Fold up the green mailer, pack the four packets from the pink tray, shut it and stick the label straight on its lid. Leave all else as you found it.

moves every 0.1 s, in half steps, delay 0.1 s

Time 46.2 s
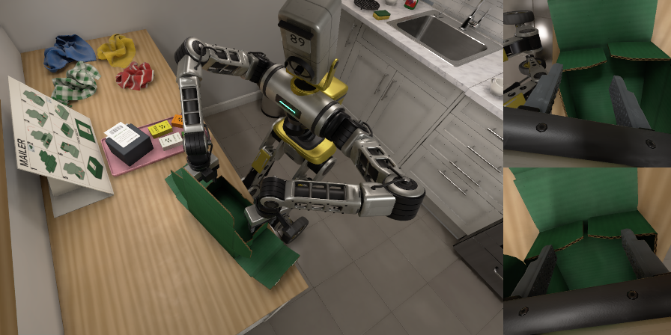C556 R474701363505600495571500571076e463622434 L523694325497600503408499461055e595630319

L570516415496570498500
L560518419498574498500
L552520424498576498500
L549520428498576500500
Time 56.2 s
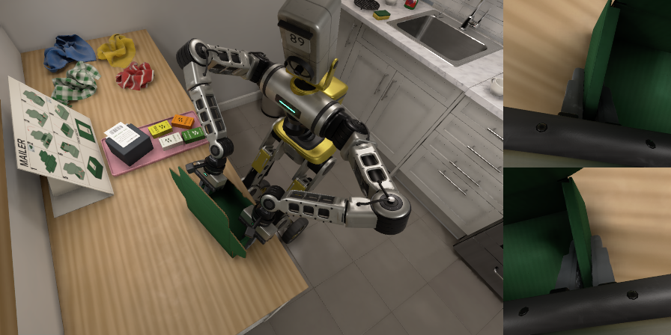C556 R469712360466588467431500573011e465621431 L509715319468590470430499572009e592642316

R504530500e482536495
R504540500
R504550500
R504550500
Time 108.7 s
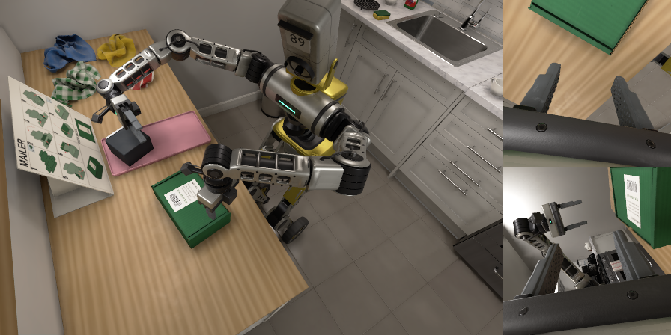C556 R425665388563516424490599512060e444638473 L490673331500600500557500582060e562621329

hold
hold
hold
hold
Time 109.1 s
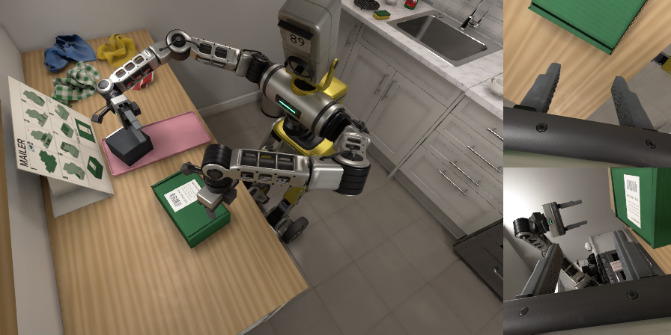C556 R425665388563516424490599512060e444638473 L490673331500600500557500582060e562621329

hold
hold
hold
hold
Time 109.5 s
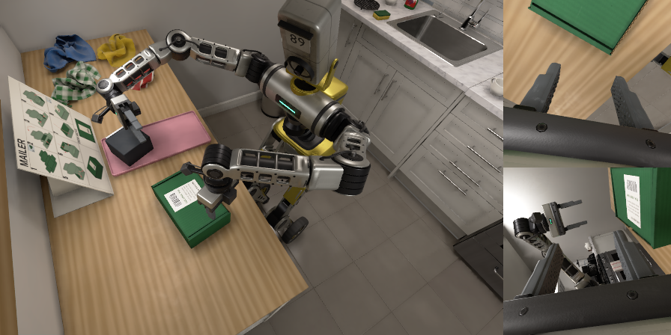C556 R425665388563516424490599512060e444638473 L490673331500600500557500582060e562621329

done
